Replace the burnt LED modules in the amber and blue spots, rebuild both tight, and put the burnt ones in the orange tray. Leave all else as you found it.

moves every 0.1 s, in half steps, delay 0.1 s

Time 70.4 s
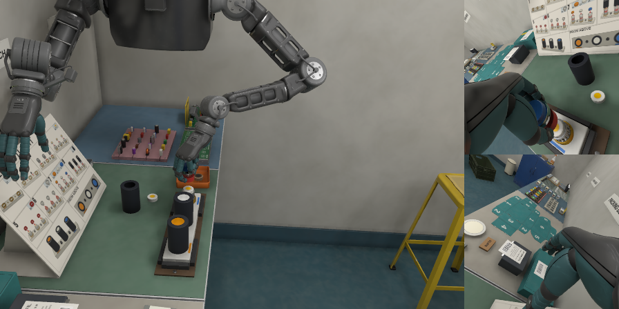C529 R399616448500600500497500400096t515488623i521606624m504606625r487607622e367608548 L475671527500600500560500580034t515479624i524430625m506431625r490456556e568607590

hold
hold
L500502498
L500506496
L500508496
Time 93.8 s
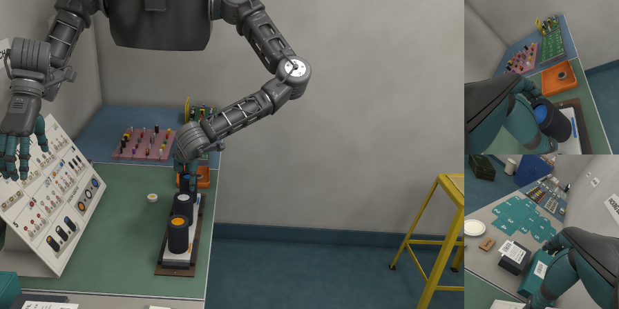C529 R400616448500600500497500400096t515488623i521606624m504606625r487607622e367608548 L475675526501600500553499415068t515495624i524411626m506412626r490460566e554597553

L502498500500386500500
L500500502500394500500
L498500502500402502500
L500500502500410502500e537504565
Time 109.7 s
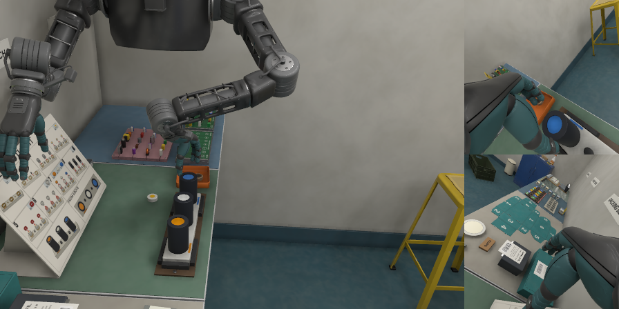C529 R400616448500600500497500400096t515488623i521606624m504606625r487607622e367608548 L474660527500600499456499410075t515498624i524409626m506408626r490460566e538590538

hold
hold
B503500500
B514500500
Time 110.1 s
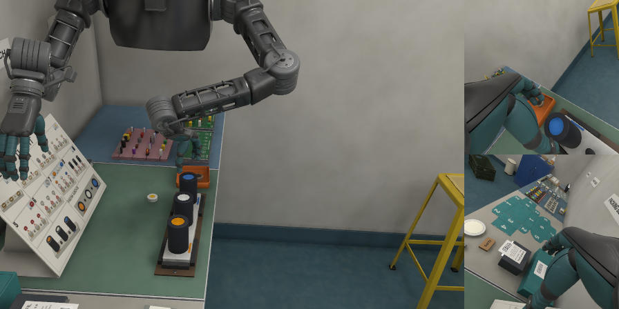C529 R399616448500600500497500400096t515488623i521606624m504606625r487607622e367608547 L474660527500600500455500410075t515498624i524409626m506408626r490460566e538590538

B530500500
B545500499
B554500499
B556500499
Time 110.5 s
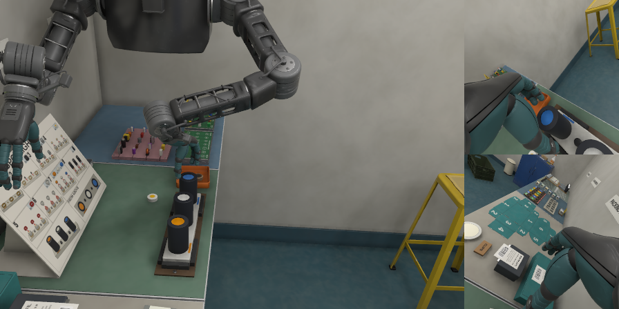C529 R399616435500600499497499400096t515488623i521606624m504606625r487607622e366608531 L474660513500600500455500410075t515498624i524409626m506408626r490460566e538590521

B552500500
L500500502 B542500500
B527500500
B511500500
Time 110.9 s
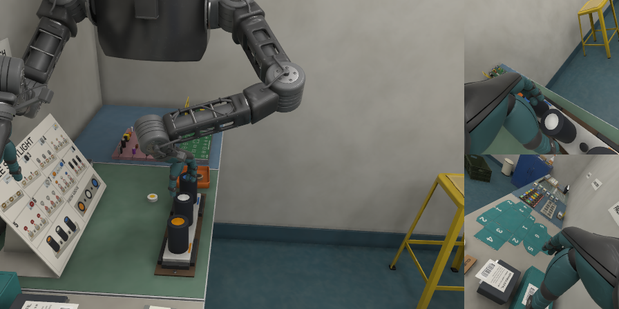C529 R398616415500600499497499400096t515488623i521606624m504606625r487607622e365608515 L473659493500600500455500410075t515498624i524409626m506408626r490460566e537590505

hold
hold
hold
hold
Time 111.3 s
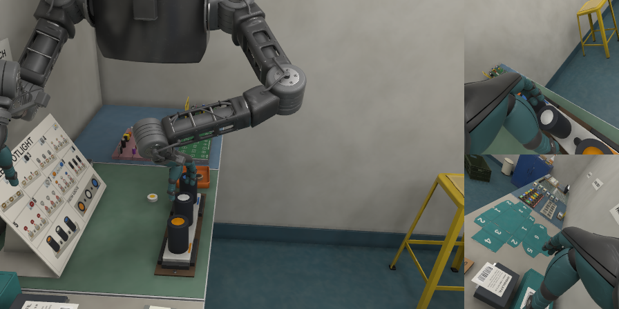C529 R398616414500600500497500400096t515488623i521606624m504606625r487607622e365608513 L473660492500600500455500411075t515498624i524409626m506408626r490460566e537590503

hold
hold
L500498494
L501498486e494484490
L499498464e485474481
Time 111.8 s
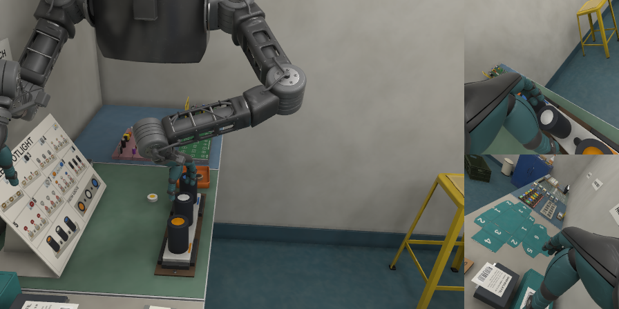C529 R398616413500600500497500400096t515488623i521606624m504606625r487607622e365608513 L473659491500600500455500410075t515498624i524409626m506408626r490460566e537588502

L498498442e475478479
L499498430500498500500e471488483
L499500428e469492485
L500500440
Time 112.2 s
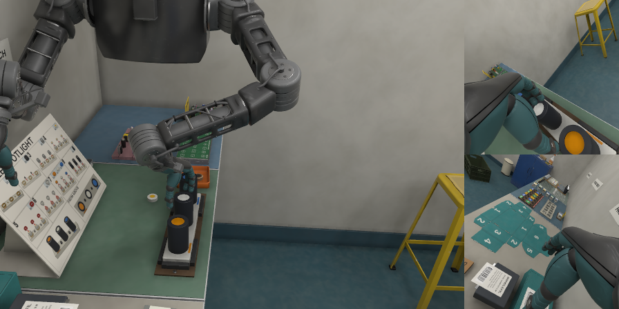C529 R398616413500600500497500400096t515488623i521606624m504606625r487607622e365608513 L473659479500600501456501410075t515498624i524409626m506408626r490460566e531585498

L499500460
L501500482
hold
hold
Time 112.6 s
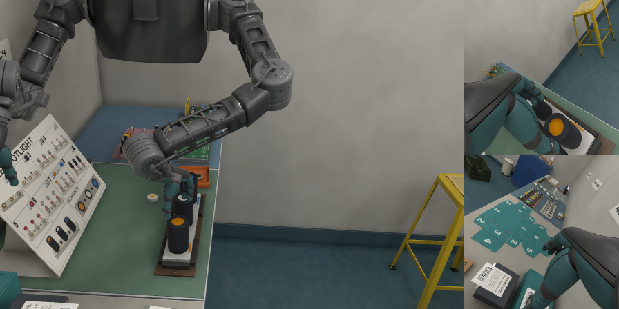C529 R398616413500600500497500400096t515488623i521606624m504606625r487607622e365608513 L473659472500600500456500410075t515498624i524409626m506408626r490460566e528585497

hold
L500504500498506500500
L500512500498514500500
L498528502500530500500
L500544500500540500500
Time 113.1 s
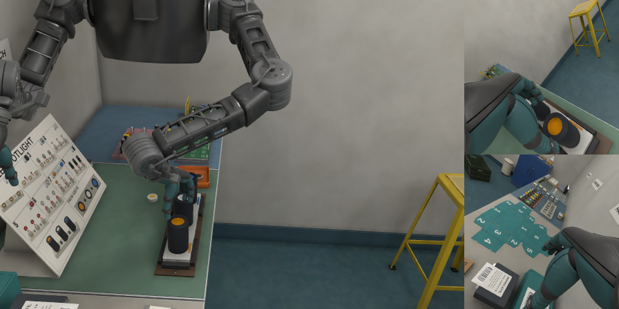C529 R398616413500600500497500400096t515488623i521606624m504606625r487607622e365608513 L473661471500600499450499413075t515498624i524409626m506408626r490460566e526585497

L500554500500536500500
L500554500500526500500t500495500i500503500m500505500
L500542500
L500528500t500495500i500504500m500505500
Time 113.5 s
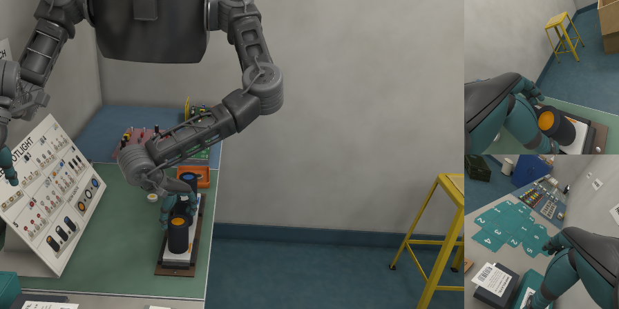C529 R398616413500600500497500400096t515488623i521606624m504606625r487607622e365608513 L473671472500600500431500428070t516496624i524410626m506411626r490460566e522589497

L500516500t499496500i500504500m500505500
L500510500t499496500i500504500m501505500
Lt500496500i500504500m501505500
Lt500496500i500504500m500505500
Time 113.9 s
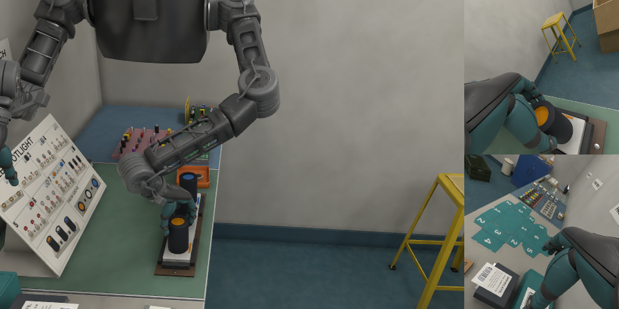C529 R398616413500600500497500400096t515488623i521606624m504606625r487607622e365608513 L473675472500600500431500427059t515491624i524415626m506417626r490460566e521590497

Lt500496500i500504500m500506500
Lt500496500i500505500m500506500
Lt500501500i500505500m500500499
Li500505500
Lt500495500i500502500m500504499
Lt501482498i499508499m500511498r500499498
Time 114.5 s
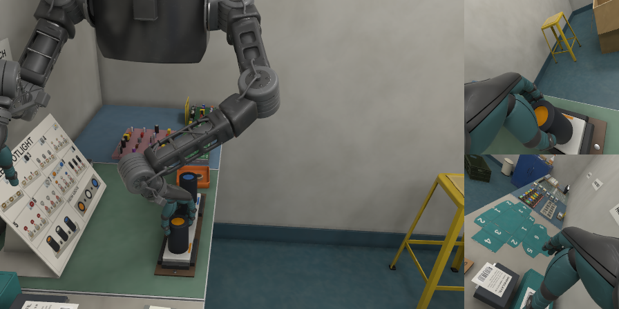C529 R398616413500600500497500400096t515488623i521606624m504606625r487607622e365608513 L473675472500600500431500427050t515487625i524422626m507421625r490460565e521590497

Lt502471494i499514497m499516496r500500497
Lt502468492i499516496m499517495r500500497
Lt502468492i498517496m499518495r500500497
Li498517497r500500497
Lr500500497
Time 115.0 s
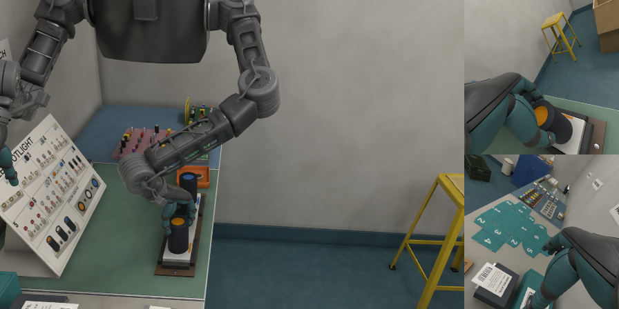C529 R398616413500600500497500400096t515488623i521606624m504606625r487607622e365608513 L473675472500600500431500427048t515485624i524422625m506422625r490460561e521590497

Lm500518495r500499497
hold
Lr500499498
L500500500500496500500
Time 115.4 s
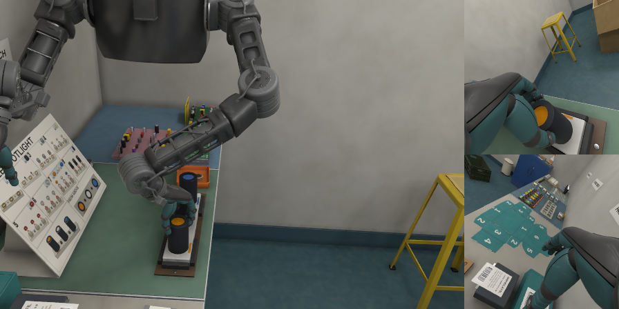C529 R398616413500600500497500400096t515488623i521606624m504606625r487607622e365608513 L473675472500600500431500428048t515485624i524422625m506422625r490459558e521590497

L500500502500490500500r500499498
L500500502500474500500e506500502
L500500502500458500500
L498498502500434500500
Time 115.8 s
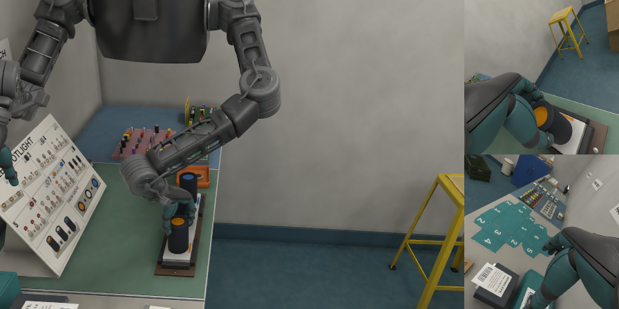C529 R398616413500600500497500400096t515488623i521606624m504606625r487607622e365608513 L473675471500600499444500417048t511486624i524424625m507422625r490458556e522591498

L496498504500408500500t508468492i498515497r500499500
L496498502500390500500e551516524
L496500500500384502500
L498500498500384502500
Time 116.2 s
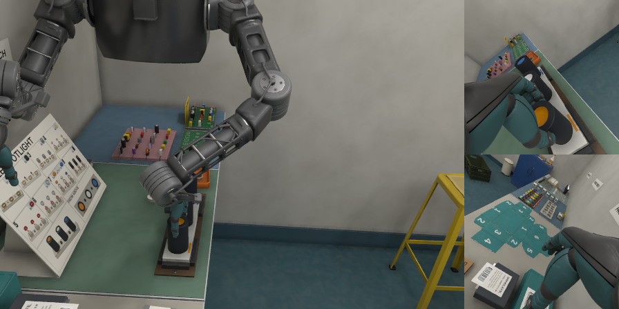C529 R398616413500600500497500400096t515488623i521606624m504606625r487607622e365608513 L473675472500600499514499401048t516486624i524423625m506423625r490457556e532594503

L500498498500386500500e584510547
L500498498502386500500
L500500498500386500500e586498559
L500500498500388500500
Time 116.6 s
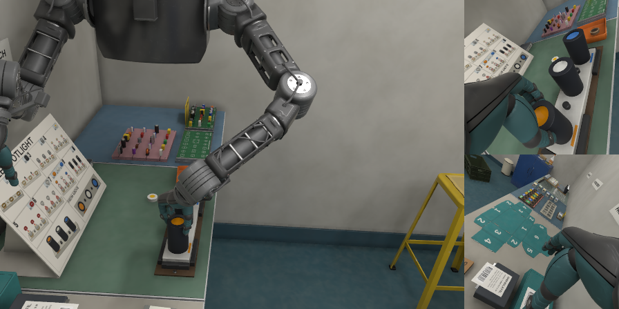C529 R398616413500600500497500400096t515488623i521606624m504606625r487607622e365608513 L473675472501600500583499444048t517486624i524423625m506423625r490457556e549596514

L500498498500394500500
L502500498500402500500t501467492i498516497
L502500498500410500500
L500500500500418500500e532510549
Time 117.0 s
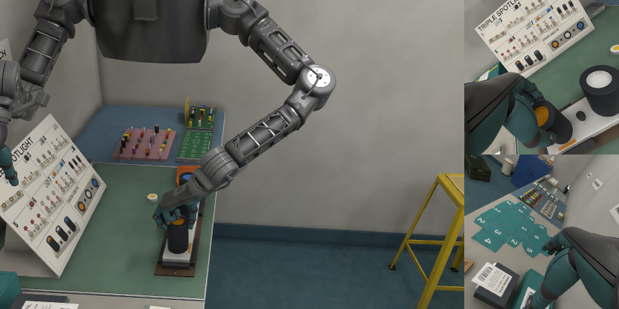C529 R398616413500600500497500400096t515488623i521606624m504606625r487607622e365608513 L473675471501600500599499513048t516486624i524423625m506423625r490457556e561594524

L500500500500420500500e518538561
L500500500500420500500e503562574
L500500498498418500500e489570574
L500500498500412500500
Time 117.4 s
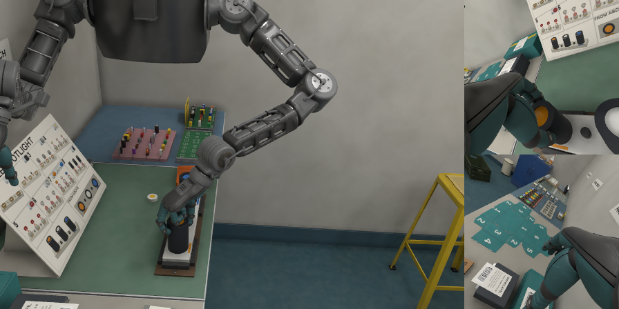C529 R398616413500600500497500400096t515488623i521606624m504606625r487607622e365608513 L473675471500600500576500565048t515486624i524423625m506423625r490457556e563605538

L502498498500404500500
L502498498500396498500
L502498498500390498500
L500498498500386498500
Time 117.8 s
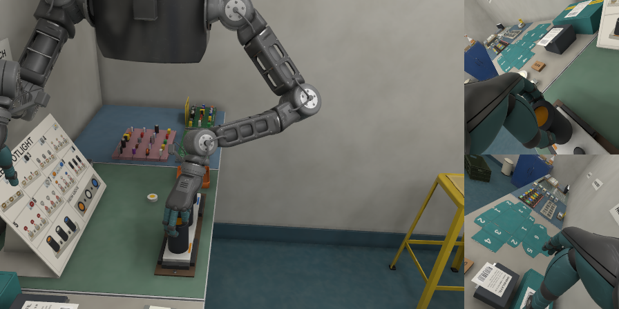C529 R398616413500600500497500400096t515488623i521606624m504606625r487607622e365608513 L473675471499600501513500599048t515486624i524423625m506423625r490457556e552620549

L502498498500384498500
L502498498500384498500
L500498498500384498500e370546493
L500498498500392498500
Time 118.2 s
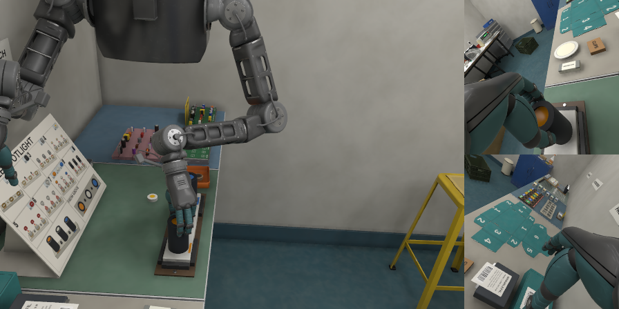C529 R398616413500600500497500400096t515488623i521606624m504606625r487607622e365608513 L473675472499600500435500576048t515486624i524423625m506423625r490457556e527633551

L500498500500410498500e407512475
L500498500502436498500t501479497i499509499m500510498
L498498500502468498500t500496500i500501500m500502500
L496498500500492500500t501501500i500498500m500498500
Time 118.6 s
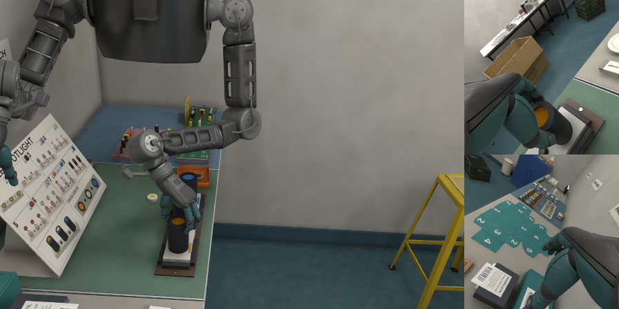C529 R398616413500600500497500400096t515488623i521606624m504606625r487607622e365608513 L473674472500600500407500537049t514487625i524423626m506422626r490457556e512635548

Lt501503500i500496500m500497500
Lt501507500i500493500m500493500r500501501
L498500502500502500500t500510499i500489499m500488499r500501505
L500500502500514500500t500506500i500493500m500492500r500503507
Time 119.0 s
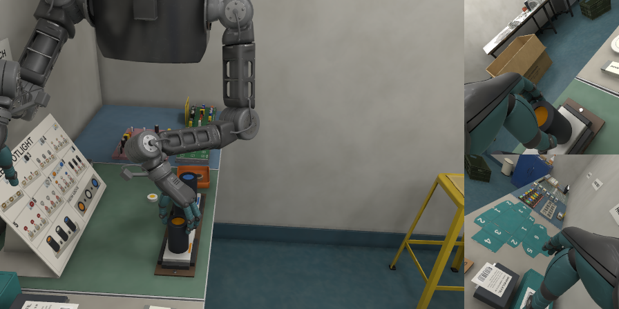C529 R398616413500600500497500400096t515488623i521606624m504606625r487607622e365608513 L473674472500600499407500538065t515494625i524415625m506414625r490458558e512635548

L500502502500542500500t500501500m500497500r500502507
L500502500500572500500m500501500r500501505e582488507
L502502500500596500500
L504498500500610500500
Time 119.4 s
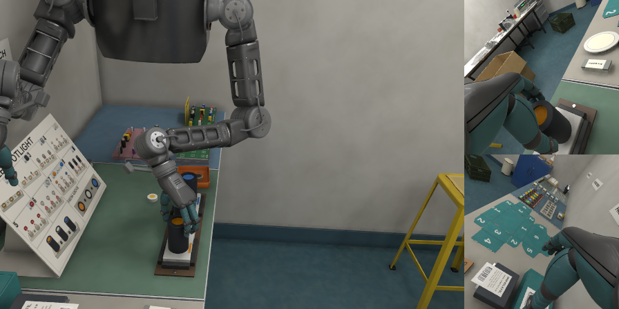C529 R398616413500600500497500400096t515488623i521606624m504606625r487607622e365608513 L473675472500600500434500575069t515495624i524411626m506411625r490460565e527632549

L502500502500614500500e628448501
L500500500500616500500
L500498498500616502500
L500498500500614502500
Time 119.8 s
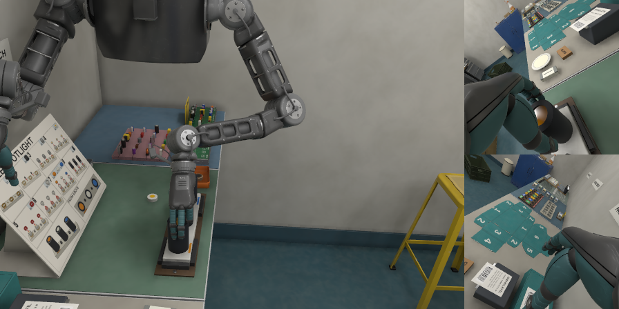C529 R398616413500600500497500400096t515488623i521606624m504606625r487607622e365608513 L473675472501600500511500599069t515495624i524411626m506411625r490460566e551620548

L500500500502608502500
L500498498502600502500
L502498496500590504500
L502498496500582504500e520436439
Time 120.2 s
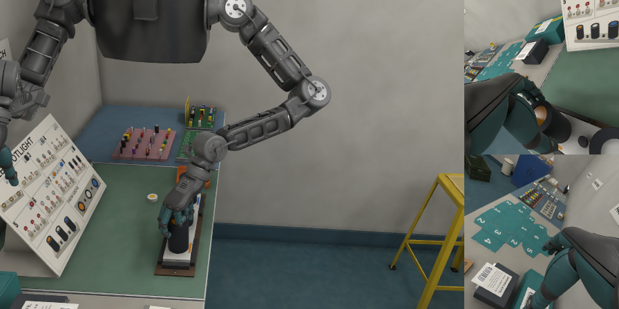C529 R398616413500600500497500400096t515488623i521606624m504606625r487607622e365608513 L473675472501600500575499566069t515495624i524411626m506411625r490460566e563605539

L500498496500576502500
L500498494500576500500
L498500498502576500500
L498498498502580502500
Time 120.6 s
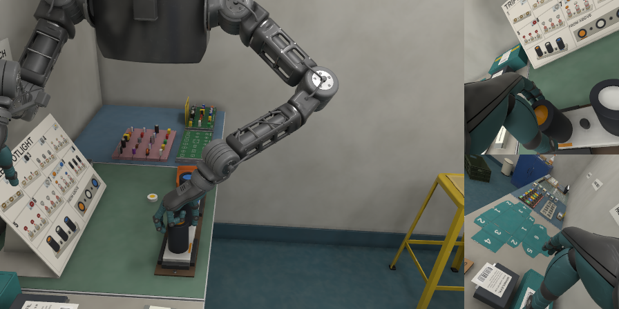C529 R398616413500600500497500400096t515488623i521606624m504606625r487607622e365608513 L473675471501600500599499517069t515495624i524411626m506411625r490460566e562598528

L498498498500592502500
L498498498500606502500
L496500500500614500500
L498500500500616500500e415496429
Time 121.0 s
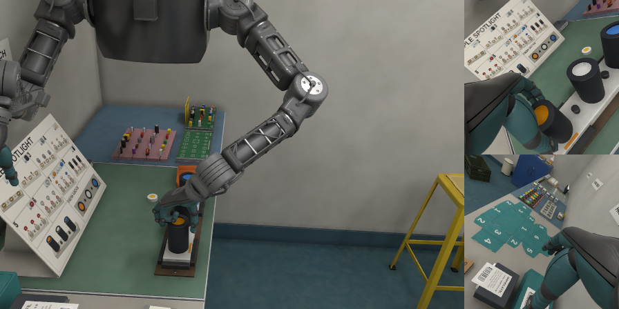C529 R398616413500600500497500400096t515488623i521606624m504606625r487607622e365608513 L473674471500600500590500456069t515495624i524411626m506411625r490460566e554599520

L498500500500616500500
L500500498500616500500e414482439
L500502500498616498500
L500500500498616498500t500495500i500504500m500505500e426476455
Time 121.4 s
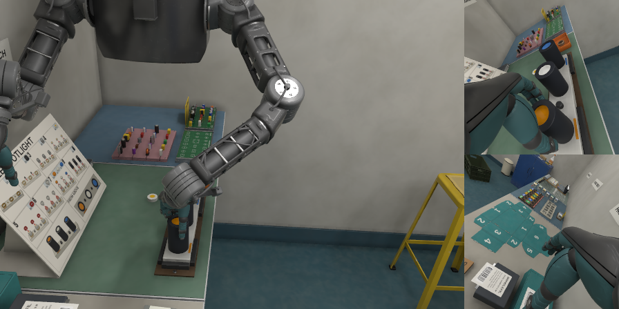C529 R398616413500600500497500400096t515488623i521606624m504606625r487607622e365608513 L473674471499600500517500402069t515495624i524411626m506411625r490460566e533597505

L500500502498616498500
L502500500498612498500i500504500m500505500
L500502500500592498500t500496500i500504500m500505500
L500502500500566498500t500496500i500504500m500505500e479484485
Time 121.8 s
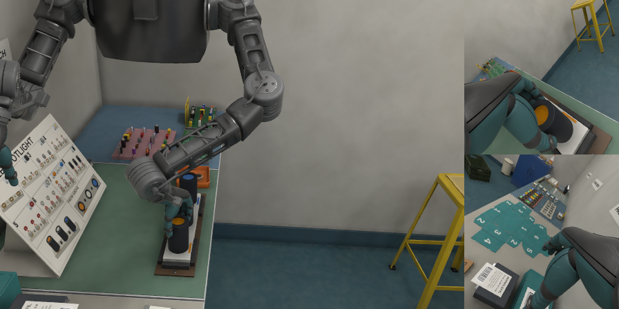C529 R398616413500600500497500400096t515488623i521606624m504606625r487607622e365608513 L473674472500600500443500418058t515490624i524417626m506418625r490460566e522593499

L500500500500536500500t500496500i500505500m500505500
Lt500496500i500505500m501500500
Lt500496500i499500500m500499500
Lt500494499i499502499m500504499
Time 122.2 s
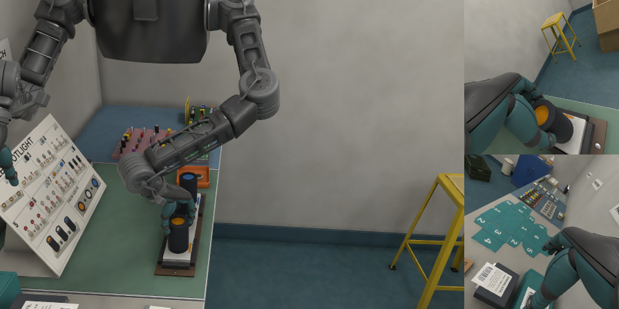C529 R398616413500600500497500400096t515488623i521606624m504606625r487607622e365608513 L473674472500600500431500428052t515487625i524420626m506419625r490460566e521591498

L500500500500496500500t501483498i499508499m499511498r500500498
L502500502500472500500t502475495i499514498m500515496r500500497
L502498502500444500500t502478496i499512499m500513497r500500497
L502498500500414498500i499512498r500500497
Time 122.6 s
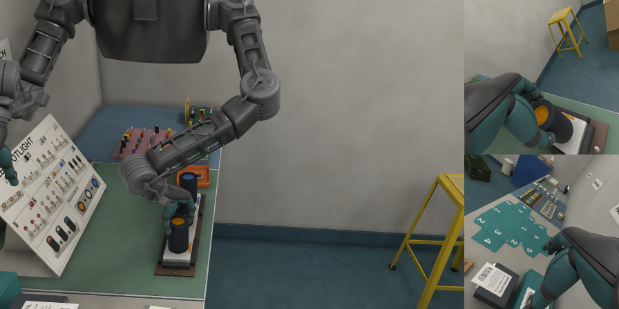C529 R398616413500600500497500400096t515488623i521606624m504606625r487607622e365608513 L473674472500600500441500419049t515485624i524421625m506422625r490459563e522592498

L500500500500396498500i499510499r500500497
L500498500500386500500t502479497m500511498e557514528
L500498500500386500500t502480497i499509499m500510498r500499497
L500498500500386500500
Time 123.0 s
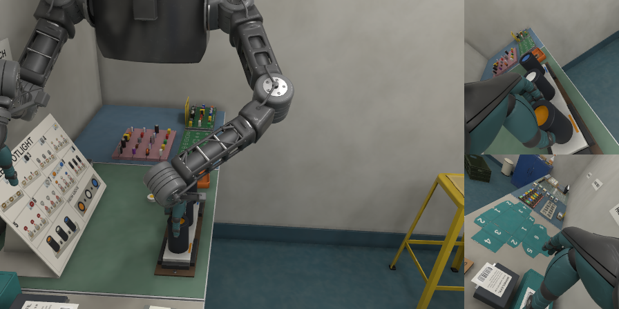C529 R398616413500600500497500400096t515488623i521606624m504606625r487607622e365608513 L473674472501600500522500403049t515486625i524422626m506422625r490459559e533596505

L500500500500386500500t502481497r500499497
L500500500500384502500r500499498e588504559
L500498500500384502500
L500498500498388500500r500499499
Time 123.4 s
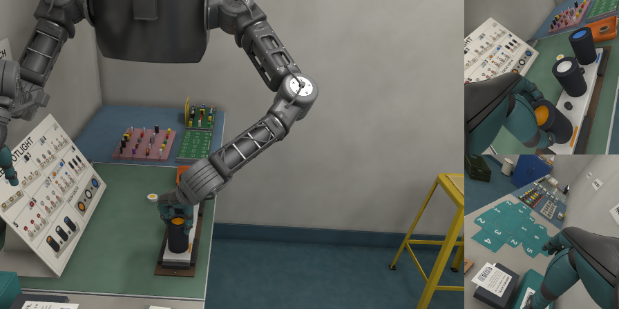C529 R398616413500600500497500400096t515488623i521606624m504606625r487607622e365608513 L473674471501600500587500451049t515486624i524422626m506422625r490458556e551598517

L498500500498394500500
L498500500498402502500e552504560
L498500500500408502500e534526567
L498498500500410502500e515548577
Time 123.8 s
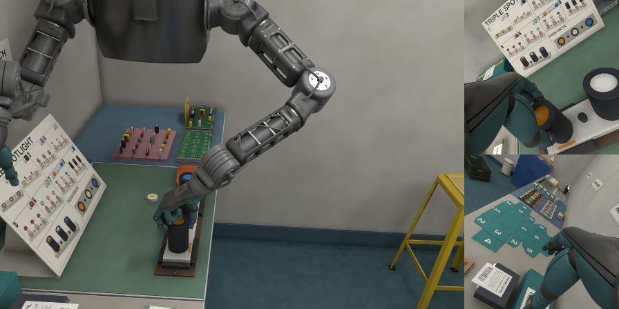C529 R398616413500600500497500400096t515488623i521606624m504606625r487607622e365608513 L473674471501600500598499521049t515486625i524422625m506422625r490457556e562600530

L496498500500410500500e495568588
L498500500500408500500e477578587
L498500500500402500500
L500498498498396500500
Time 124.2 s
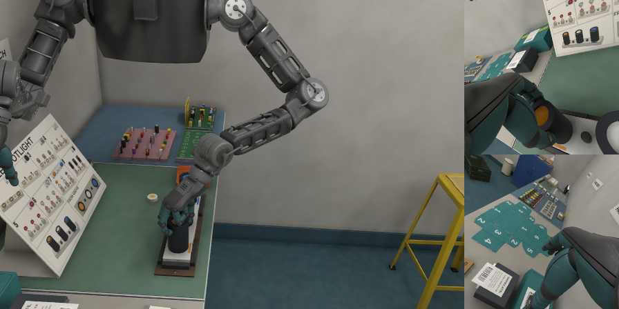C529 R398616413500600500497500400096t515488623i521606624m504606625r487607622e365608513 L473674471500600501563499577049t515486624i524422625m506422625r490457556e558614547

L500498498498390498500
L500498498500386498500
L500498496500384500500
L500498496500382498500t503481497i499508499m499509498
